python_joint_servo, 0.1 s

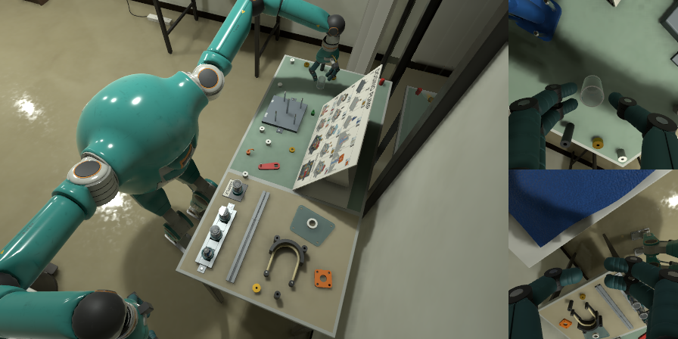R joints 128 100 -68 99 110 -111 -131, 459 -395 223, 0 0 -100, -96 28 0, 24, tips 0 -21 130, 12 20 131, -12 20 131. L joints 94 129 -86 86 -64 75 -154, 328 669 57, 0 0 -100, -66 -75 0, 39, tips 0 28 145, 12 -28 146, -12 -27 147. Torso joints 319. Base. Camera 675 -294 965, -30 41 -86, 81 58 0
right.servo_j([2.231, 1.744, -1.187, 1.726, 1.923, -1.942, -2.290])
right.gripper.move(0.024)
right.move_thumb(0.000, -0.021, 0.130)
right.move_index(0.012, 0.020, 0.131)
right.move_middle(-0.012, 0.020, 0.131)
left.servo_j([1.642, 2.244, -1.496, 1.508, -1.124, 1.315, -2.680])
left.gripper.move(0.039)
left.move_thumb(0.000, 0.028, 0.145)
left.move_index(0.012, -0.028, 0.146)
left.move_middle(-0.012, -0.027, 0.147)
torso.move(0.319)
base.move(0.000, 0.000, 0.000)

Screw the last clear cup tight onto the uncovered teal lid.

right.move_thumb(0.000, -0.020, 0.130)
right.move_index(0.012, 0.019, 0.131)
left.servo_j([1.634, 2.237, -1.518, 1.513, -1.118, 1.284, -2.682])
left.gripper.move(0.030)
left.move_thumb(0.000, 0.023, 0.145)
left.move_index(0.012, -0.023, 0.146)
left.move_middle(-0.012, -0.022, 0.147)
